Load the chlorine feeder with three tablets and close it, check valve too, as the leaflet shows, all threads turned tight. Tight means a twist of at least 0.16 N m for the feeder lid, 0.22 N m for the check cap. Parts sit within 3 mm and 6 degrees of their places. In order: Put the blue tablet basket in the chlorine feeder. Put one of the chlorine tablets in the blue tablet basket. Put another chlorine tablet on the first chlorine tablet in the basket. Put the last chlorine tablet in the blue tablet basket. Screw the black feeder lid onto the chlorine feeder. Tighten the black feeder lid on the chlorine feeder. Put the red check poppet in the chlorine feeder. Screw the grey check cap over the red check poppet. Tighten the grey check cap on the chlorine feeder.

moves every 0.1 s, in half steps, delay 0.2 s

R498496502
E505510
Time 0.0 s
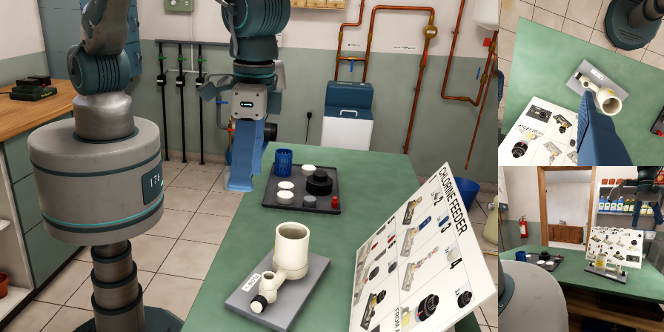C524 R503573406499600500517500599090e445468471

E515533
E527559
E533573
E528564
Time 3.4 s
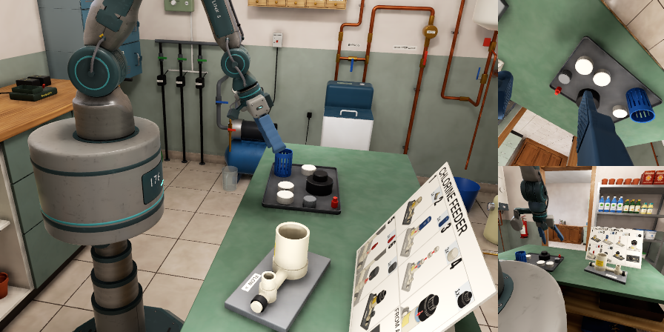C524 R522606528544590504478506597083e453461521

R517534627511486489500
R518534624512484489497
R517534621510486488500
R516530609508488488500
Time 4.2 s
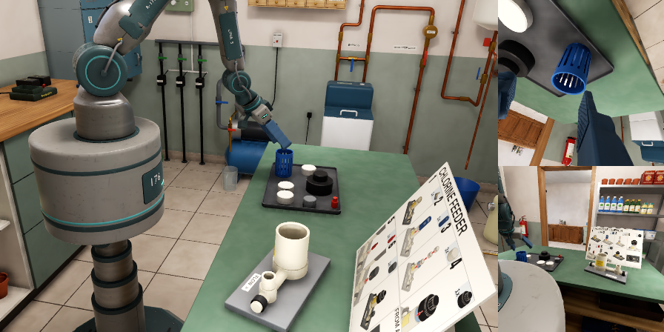C524 R528619575555581522462500593080e467476547

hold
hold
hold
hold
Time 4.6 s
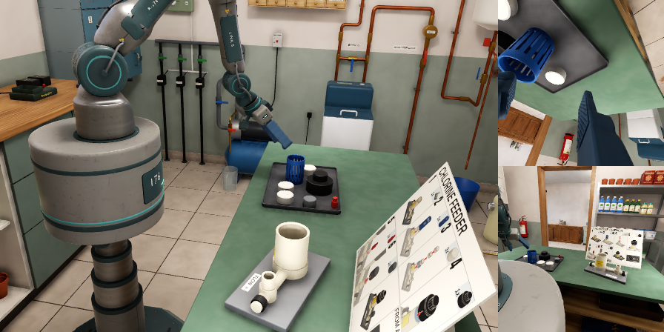C524 R529620578556580523462500592080e467477549

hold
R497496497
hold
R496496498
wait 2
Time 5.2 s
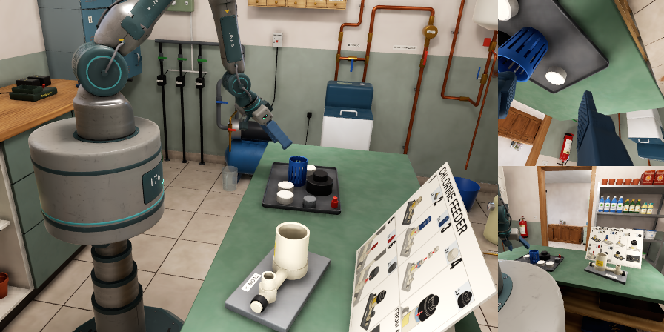C524 R529620577556580523462500592080e467477549

R506498485
R515498469
R528500449
R539504434
R546508433
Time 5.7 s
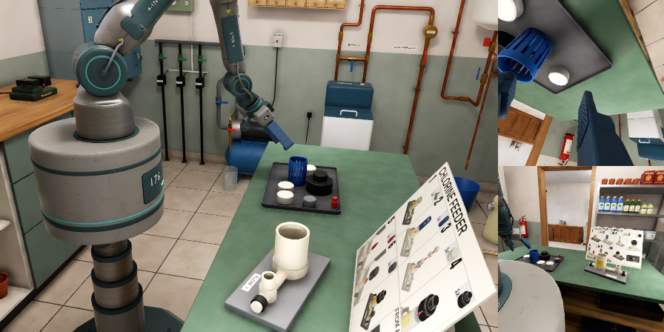C524 R531620573556580523461500592080e470477545

R550512443
R541520470
R528526490
R515524500
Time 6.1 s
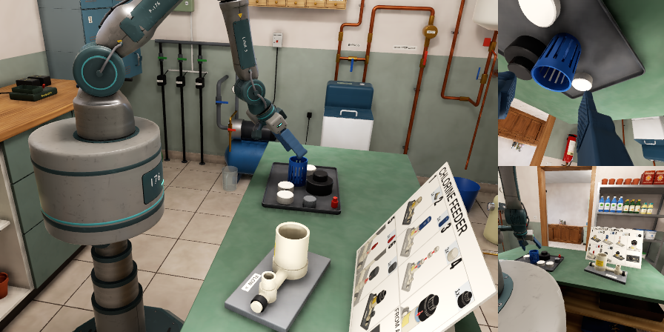C524 R542623561555580523461500592080e477481537

R507520499
R503510499
R499502497
hold
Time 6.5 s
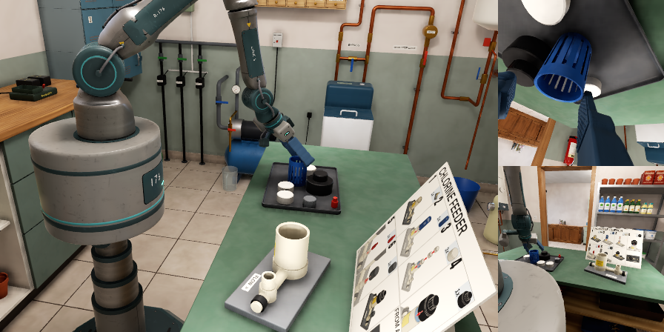C524 R545629560555580523462500592080e481486537

R496496498500500500469
R498496499
hold
hold
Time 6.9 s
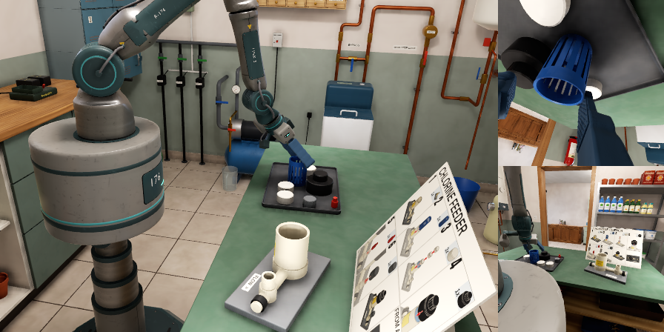C524 R545629560556580523462500592068e481486537

hold
hold
R498482499
R495464496
R490444478500506500500
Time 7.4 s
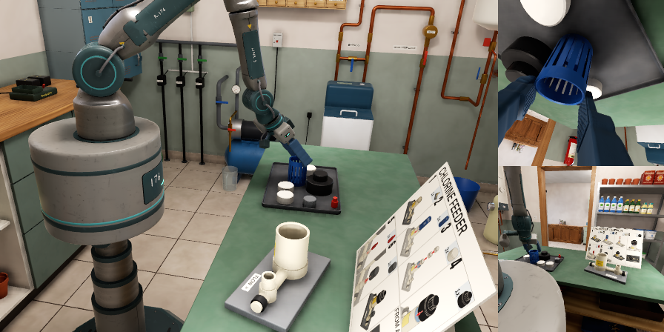C524 R545628560555580523462500592058e480485537

R483434454501514498500
R476442419500524500500
R475454393500532500500
R481464379500536500500
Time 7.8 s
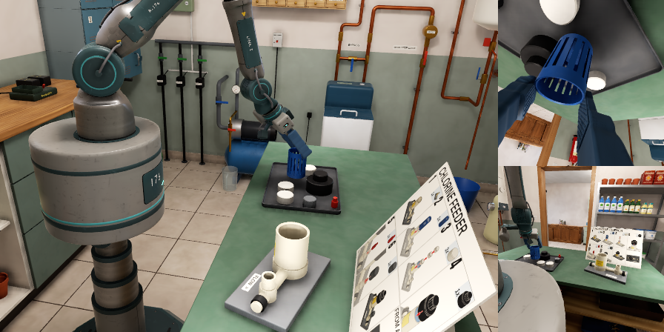C524 R543617554557580519468500595058e471475531

R487468374500536500500
R491472373498536500500
R492472371498536500500
R490472372498536500500
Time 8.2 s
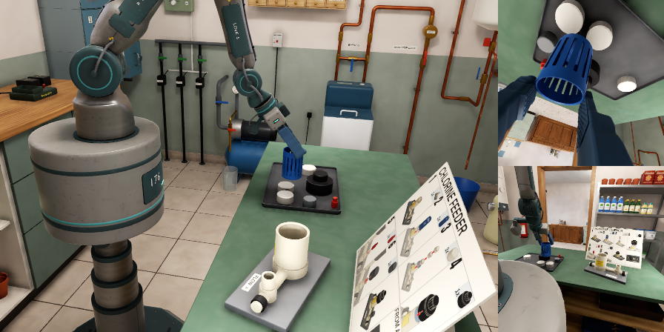C524 R540609528560580505493499600058e465468520

R490472370498536500500
R490472370498538500500
R489474372498538500500
R489474373498536500500
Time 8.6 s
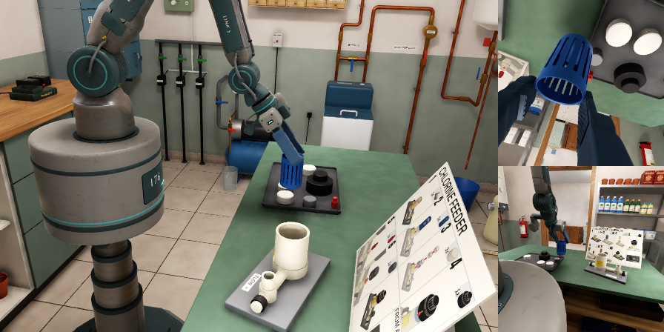C524 R538604501559580489519499598058e459465510

R486476374498536501500
R485478388497532499500
R486482407497528499500
R490486433498520501500
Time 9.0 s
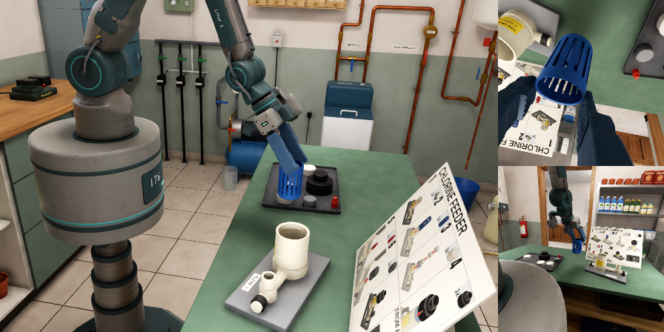C524 R535599474554580474544499590058e455463502

R494492457498512501500
R496496479
R497498495499502498500
hold
